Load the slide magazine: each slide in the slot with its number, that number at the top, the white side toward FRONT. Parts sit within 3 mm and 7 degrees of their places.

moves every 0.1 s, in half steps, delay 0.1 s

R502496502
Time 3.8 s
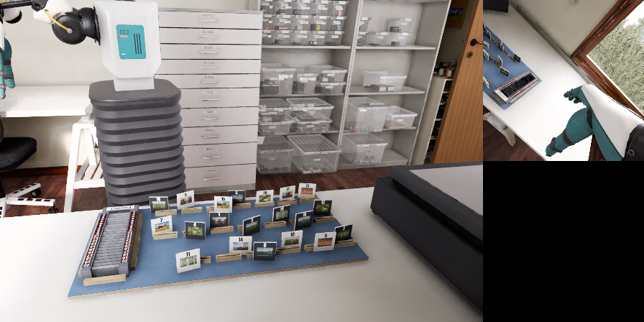C523 R382532421500600500537500407096t515488623i521606624m504606625r487607622l472604602e321446495

R502490504
R502476504e494486503
R500460504498500500500e496468502
R500444504e500452504
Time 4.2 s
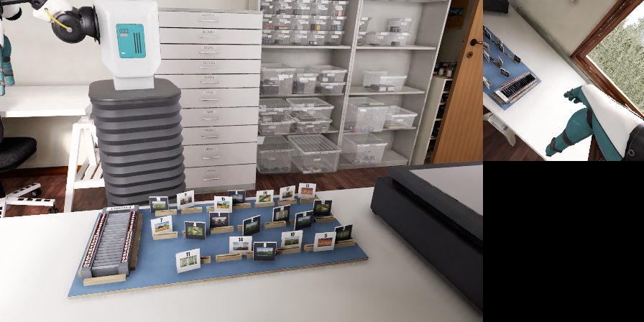C523 R382529421500600500537500407096t515488623i521606624m504606625r487607622l472604602e322445496

R502442504e507446507
R502448502e507450505
R502458502e502458500
R502458502e500460500
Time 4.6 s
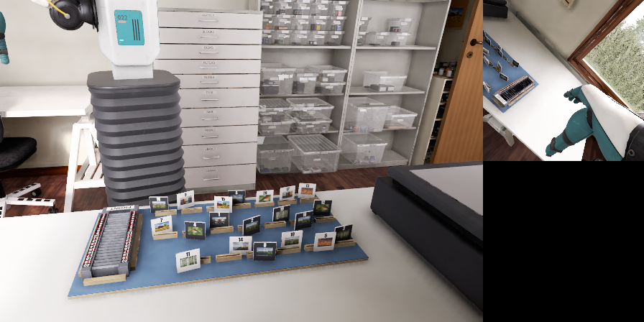C523 R382518421500600500537500407096t515488623i521606624m504606625r487607622l472604602e324433498

R502458500e500460498
R502460502e500460496
R502466502e495464493
R502480502e493478491
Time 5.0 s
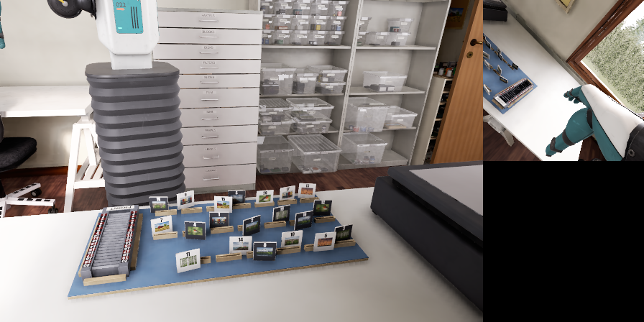C523 R382509421500600500537500407096t515488623i521606624m504606625r487607622l472604602e325424498

hold
hold
hold
R502494502500500500500
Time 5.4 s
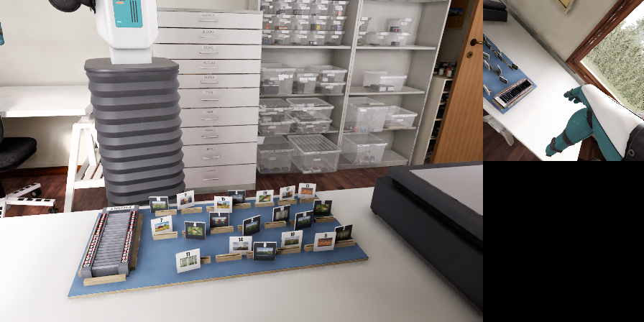C523 R382509421500600500537500407096t515488623i521606624m504606625r487607622l472604602e325421496

hold
B501501501
B505505509
B512512523
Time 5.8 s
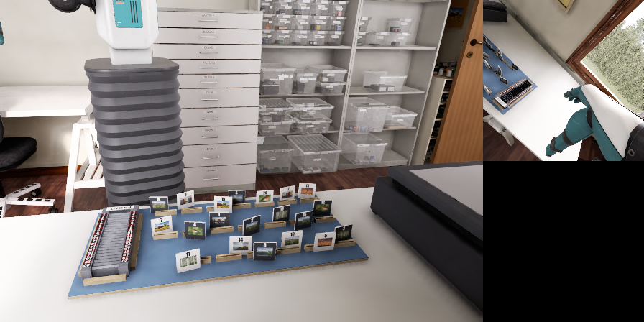C523 R383508421500600500538500407096t515488623i521606624m504606625r487607622l472604602e325420496

B519521539
B525529552
B530535561
B534539568
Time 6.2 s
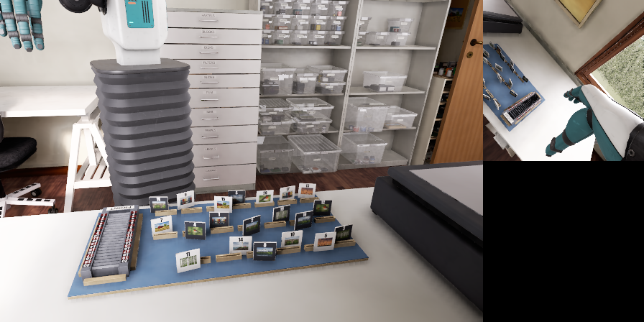C523 R413508415500600500549500413096t515488623i521606624m504606625r487607622l472604602e344419484

B534541571
B533539569
B530536564
B527532557
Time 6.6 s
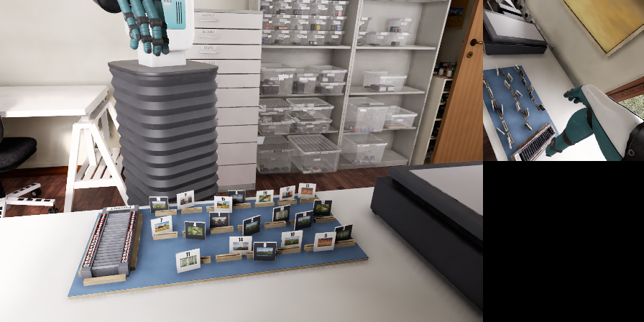C523 R466509413499600500566500425096t515488623i521606624m504606625r487607622l472604602e382420467

B522525545
B515516530
B507507514
hold
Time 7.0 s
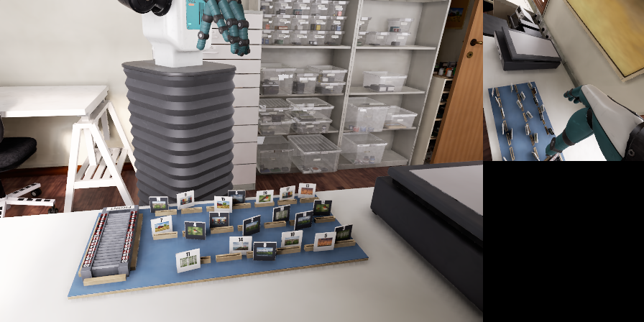C523 R496509418499600500575501434096t515488623i521606624m504606625r487607622l472604602e408421460

hold
hold
hold
hold
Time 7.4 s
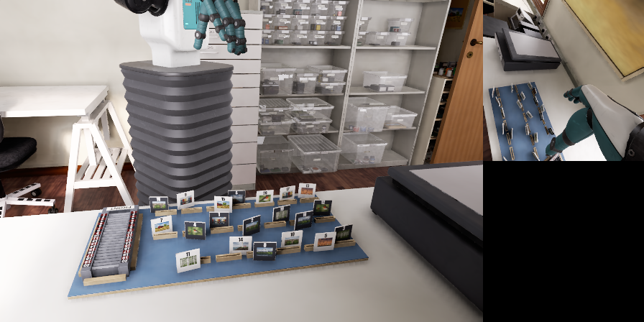C523 R494508417500600500575500434096t515488623i521606624m504606625r487607622l472604602e409421460

hold
hold
hold
hold
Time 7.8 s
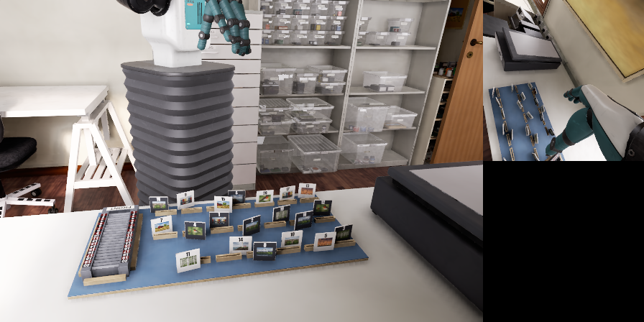C523 R495509417500600500575500434096t515488623i521606624m504606625r487607622l472604602e410420460

hold
hold
hold
hold
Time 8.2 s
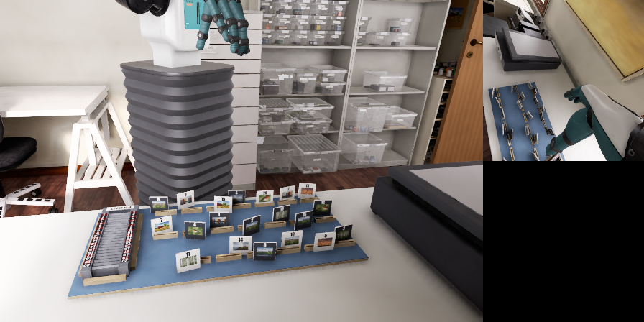C523 R495508417500600500575500434096t515488623i521606624m504606625r487607622l472604602e410420460

hold
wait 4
R500498502502498498500
R498498502504498496500
R498498502503496494500
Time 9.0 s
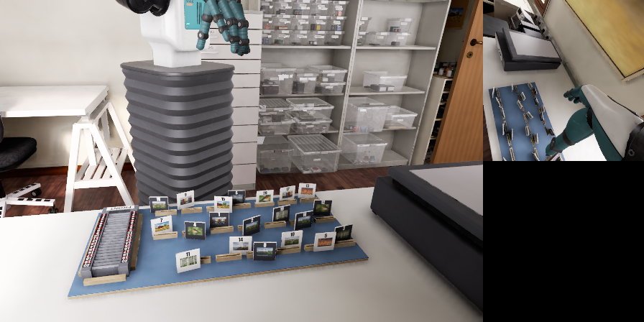C523 R495508417500600500575500434096t515488623i521606624m504606625r487607622l472604602e410421460

R498498502503496494500
R498500504503496492500
R498500504505494489500
R498500502505494489500
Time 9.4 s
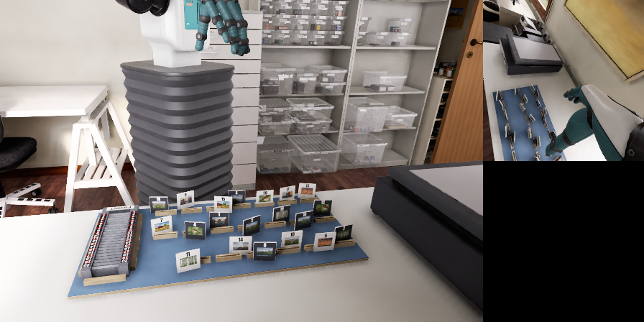C523 R495509417505600503577498436096t515488623i521606624m504606625r487607622l472604602e405425457

R498498502505492487500
R498498504506492485500
R500500504506492483500
R500500504506492481500
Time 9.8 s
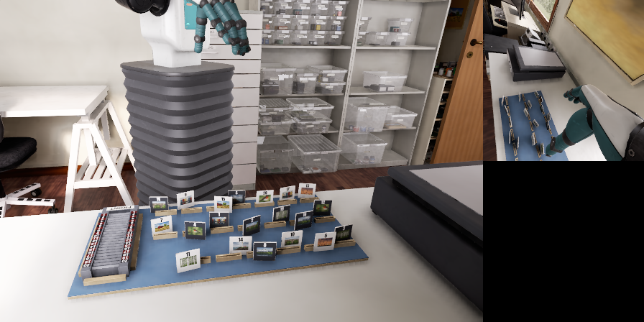C523 R494509418514599508580493440096t515488623i521606624m504606625r487607622l472604602e397432455

R503500506506490479500
R505500506506490479500
R505500506503490477500
R507500507503490475500
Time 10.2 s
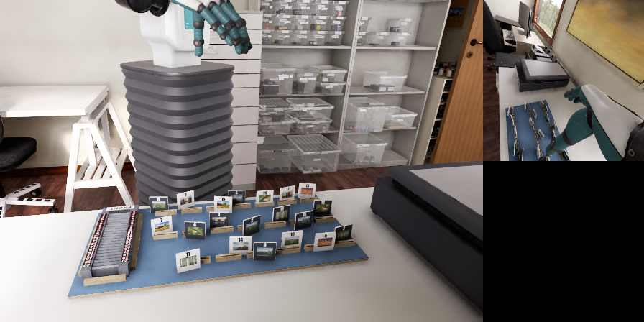C523 R495510418528595513582484445096t515488623i521606624m504606625r487607622l472604602e389443452

R509500509503490471500
R511498509503490471500
R513498509501492470500
R515496508498492468500
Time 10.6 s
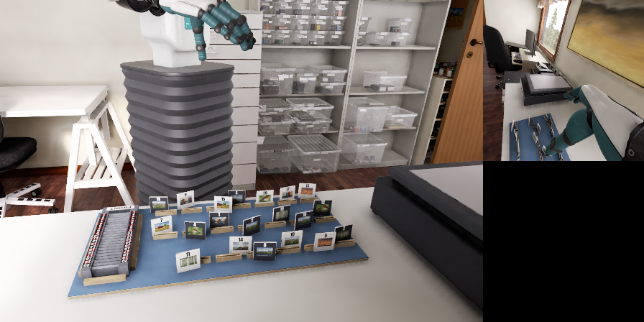C523 R497510419544588518581469451096t515488623i521606624m504606625r487607622l472604602e381460450

R517496506498494468500
R516496500496496468500e491594505
R515498492493498471500e493606511
R512502479487502475500e503608512
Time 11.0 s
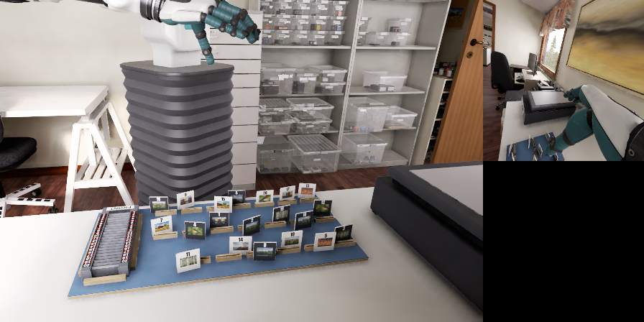C523 R500509420562576519574450455096t515488623i521606624m504606625r487607622l472604602e377480450

R508510463480506482500
R504520445475510489500
R498536430472512499500
R492552416469516512500
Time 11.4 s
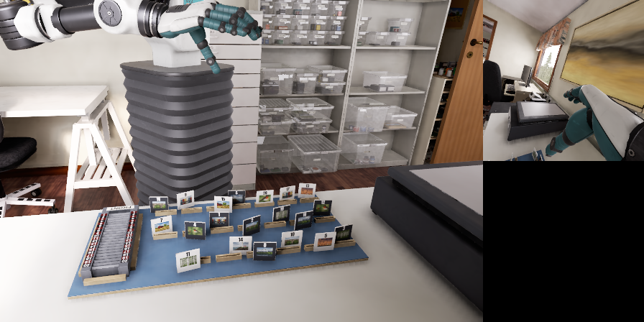C523 R501511411573568507565435460096t515488623i521606624m504606625r487607622l472604602e380504453

R487570409468518522500
R483588407471516530500
R484600417474512535500
R490606433478508539500
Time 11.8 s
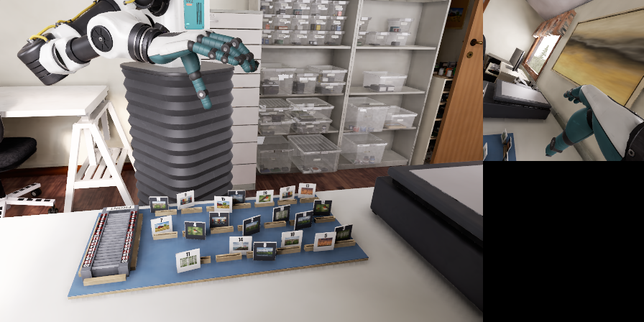C523 R498526392563576485569436467096t515488623i521606624m504606625r487607622l472604602e391522456

R498608452484504540500
R511602475488498538500
R525594493492494535500
R539582508494488533500
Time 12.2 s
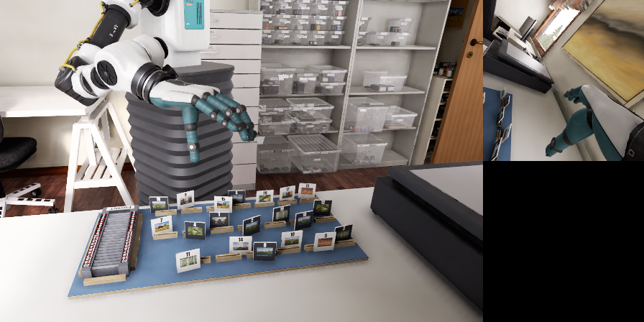C523 R497549380540588474584453472096t515488623i521606624m504606625r487607622l472604602e408535459

R553570520495484529500
R560556531497482525500
R567546541497480523500
R570536546496478521500
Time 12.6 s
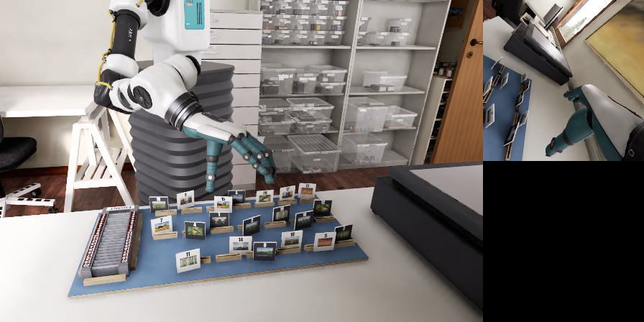C523 R507566383524594474594471483096t515488623i521606624m504606625r487607622l472604602e428541463

R570526550498476518500
R570518552498476514500
R568512552497476512500
R565508553497478512500
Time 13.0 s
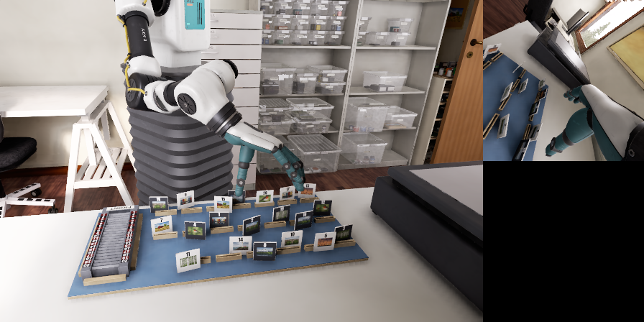C523 R521573393515596476599484500096t515488623i521606624m504606625r487607622l472604602e446542467

R562502551497478512500
R556498550497478510500
R550494547497480508500
R543494543497482508500
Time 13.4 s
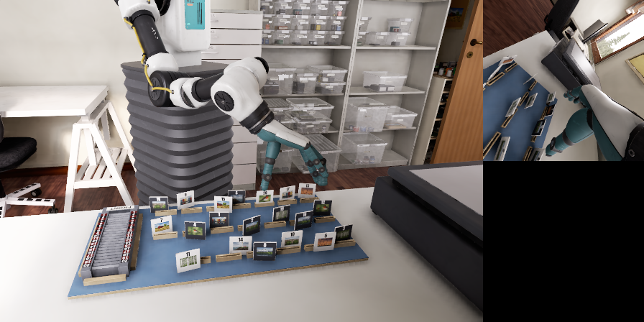C523 R534574403511597477598493516096t515488623i521606624m504606625r487607622l472604602e459539471

R537492538497484506500
R532492533498486504500
R523494528498488504500
R519494522498490504500
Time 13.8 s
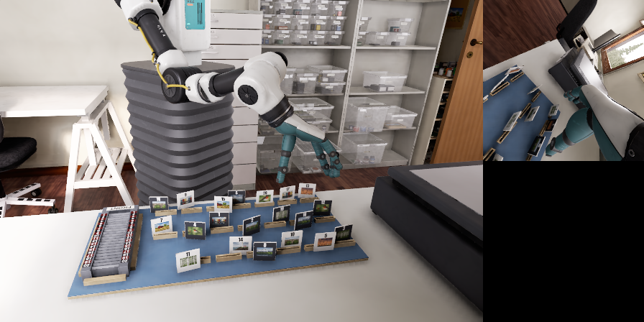C523 R542574411509597476596498528096t515488623i521606624m504606625r487607622l472604602e467537475

R512492515
R505494509
hold
hold
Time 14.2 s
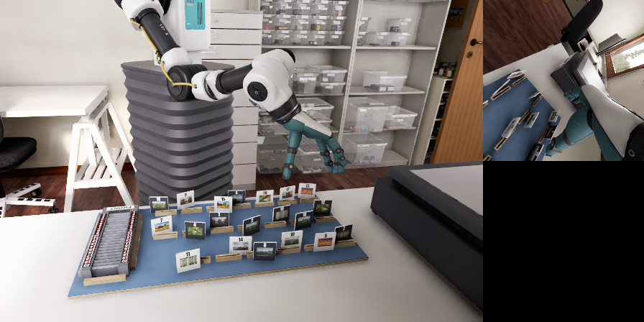C523 R545573414508597476595500532096t515488623i521606624m504606625r487607622l472604602e470536476

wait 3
R498494504
hold
hold
R500496504
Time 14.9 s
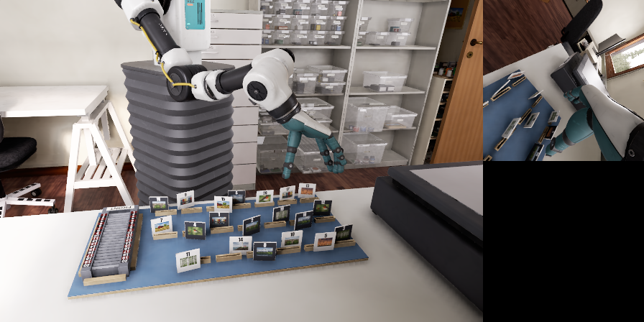C523 R545573414508597476595500532096t515488623i521606624m504606625r487607622l472604602e470536476

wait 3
Ri498500500m500487500r500495501
Ri496500500m500461491r500472499l501485506
Ri495500500m501444468r501440477l505454502
Rm502454454r502442452l507437477
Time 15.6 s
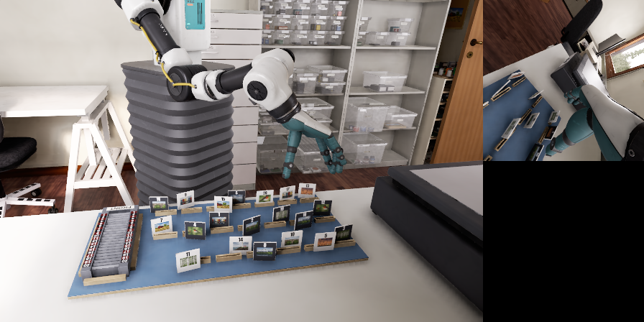C523 R545573414508597476595500532095t515488623i519606624m504589624r487597623l472601604e470536476

Ri498500500m502478460r505467448l506453454
Rr503493469l504482458
Rr500499492
Rr500500498l501500496
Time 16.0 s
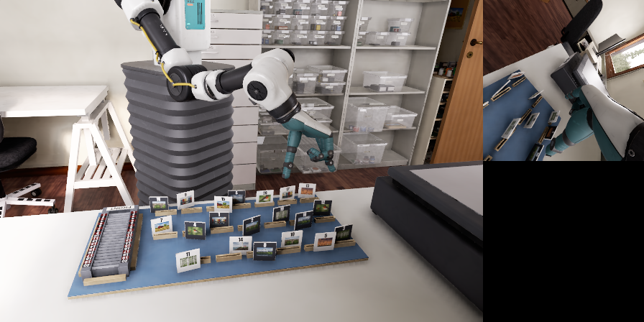C523 R545573414508597476595500532072t515488623i516605624m506544576r490540570l478537567e470536476

R498500502t500509501i500491501r499500497l501501497
R498510504t500512501i500489501l500501498
R496526504t500514501i500486501
R497548506500498500500t500512500i500487500
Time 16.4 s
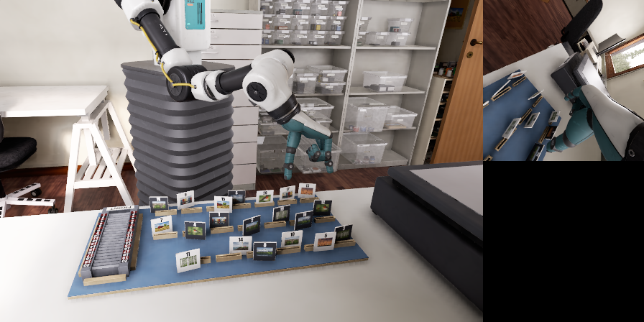C523 R544574414508597476595500532060t515496624i516597625m506544575r490540566l479539560e470536476

R496562504t500513500i500488500
R496562502t500505500i500495500m500500499l501500499
R498552502t500502500i500497500m500499500l501500500
R498536504t500502500i500497500
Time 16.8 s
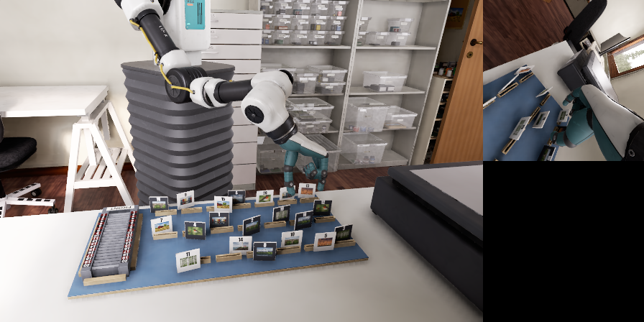C523 R544586414508597476594500533039t515510624i516583625m506544574r490540566l479539559e469538477

R500522504t500504500i500495500m500500498r500501498l500500498
R502512502t499500500i500499500m500501500r500501500l500500501
R506506499t500501500r500500501l500500501
R506502499m500500501l500500501
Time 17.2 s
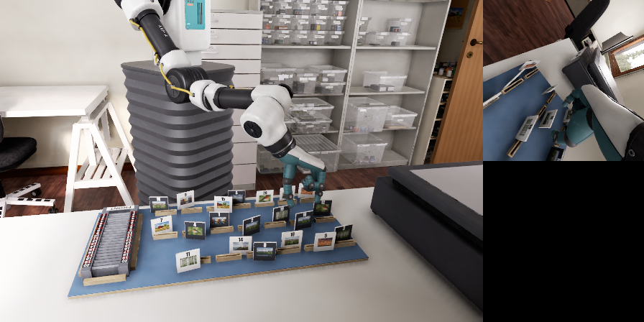C523 R544592414509597476594500533035t515512624i516580625m506544573r490541565l479539559e469537477

R504498500
hold
hold
R498496502
R498498502
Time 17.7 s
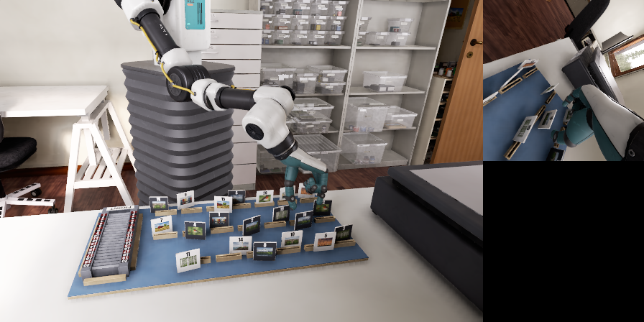C523 R545593414509597476594500533036t515512624i516581625m506544574r490540566l478539560e470536476

hold
hold
hold
R498516502
R496536502
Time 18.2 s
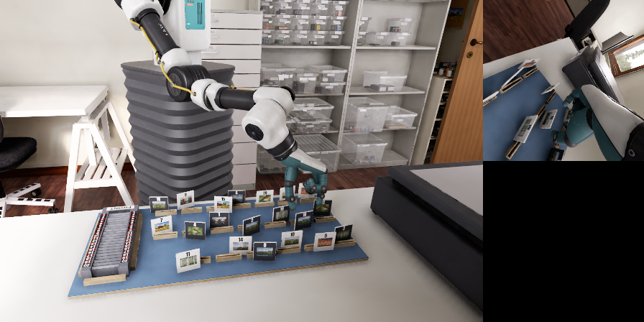C523 R545593414509597476594500533036t515512624i516581625m506544574r490540566l478539560e470536476

R496538502
R500524502t500505500i500495500
hold
R500500504t500505500
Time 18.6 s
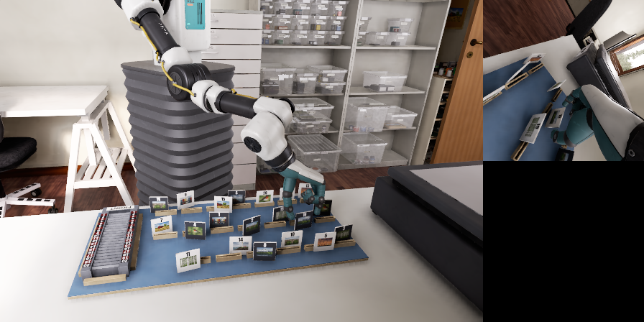C523 R544601414508597476594500533034t515513624i516580625m506544574r490540566l478539560e470535475

Rt500504500i500497500
Ri500497500m500500499r500500499
Ri500496500m500500497r500500497l501500498
R500492502t500504499i500495499
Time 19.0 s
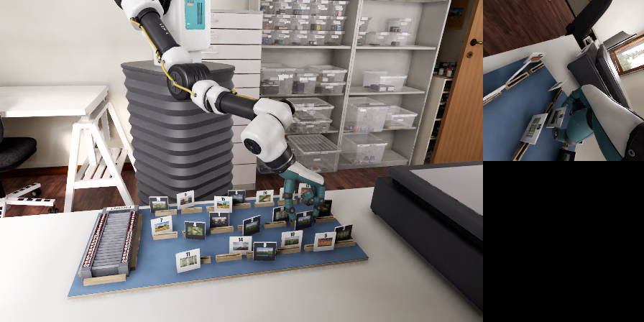C523 R544601414509597476594500533028t515517625i515576625m506544574r490540566l478539560e471535475

R500476502m500500497r500500497l501500497
R496456502t500505499m500500497r500500497
R477434497500502500500i500496500r500501498l500501498
R452424489r500501498
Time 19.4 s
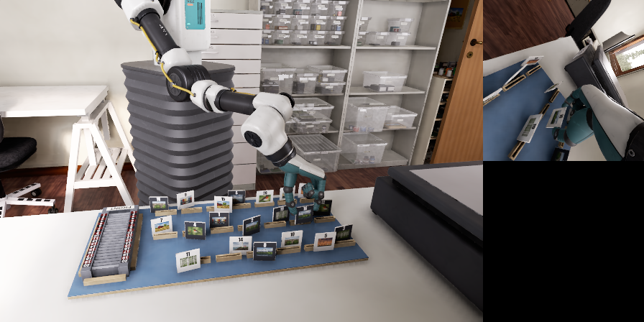C523 R544595414509597476594500533028t515517624i515575625m506544569r490540562l479539556e470536476

R417440477500504500500
R386466469500506500500
R369486465
R367494463500504500500
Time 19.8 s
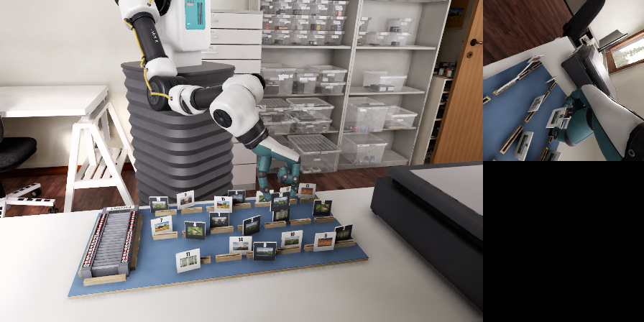C523 R525585408508597475596500530027t515517624i515575625m506544569r490541561l479540555e456543475

R367496463500506500500
R369498467
R367496465500504502500
R369496465500506502500
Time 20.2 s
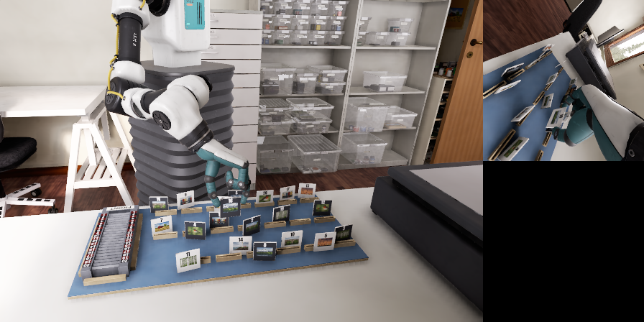C523 R497585400507597475596500527027t515517624i515575625m506544569r490541561l479540555e429546469

R367496463500506500500
R367498465500504500500
R367498463500504500500
R369498465500506500500
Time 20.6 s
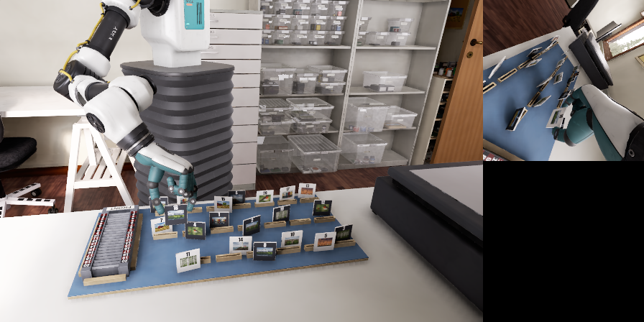C523 R469585392506597475597500523027t515517624i515575625m506544569r490541561l479540555e402536463

R373496466500506500500
R386496469500504500500
R415496476
R446500486500502500500
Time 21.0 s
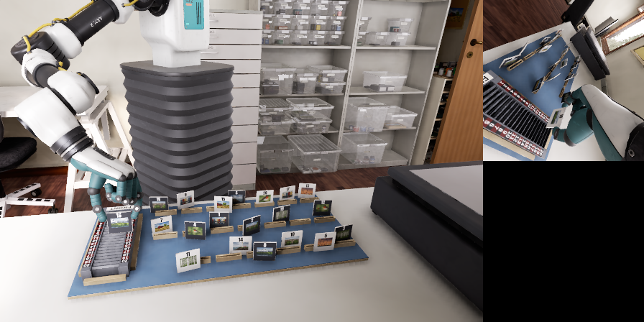C523 R444585385505597474598500520027t515517624i515575625m506544569r490541561l479540555e384519459

R477502493
R496506496
R504504500
R504502502
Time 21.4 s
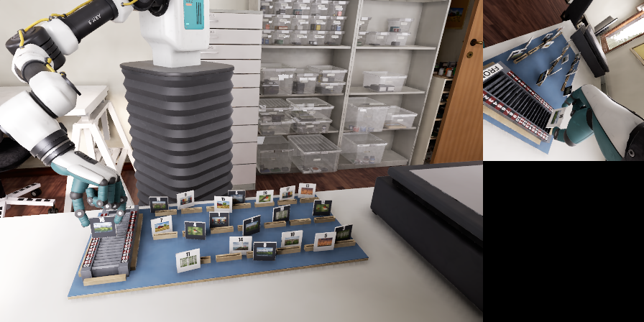C523 R439586383505596474598500519027t515517624i515575625m506544569r490541561l479540555e382516458

hold
hold
Rt499504500m500500499
hold
hold
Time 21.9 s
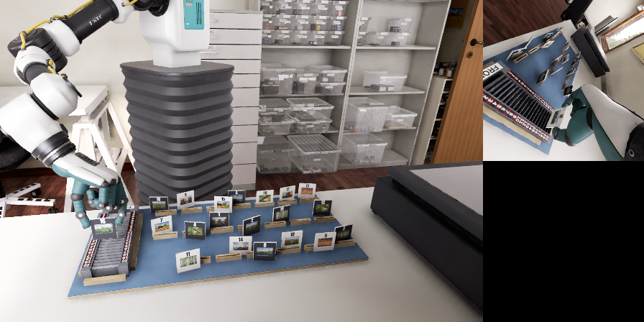C523 R440587383505597474598500519027t515517624i515575625m506544569r490541561l479540555e383517458

hold
hold
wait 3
R502512504
R504526504502500500500
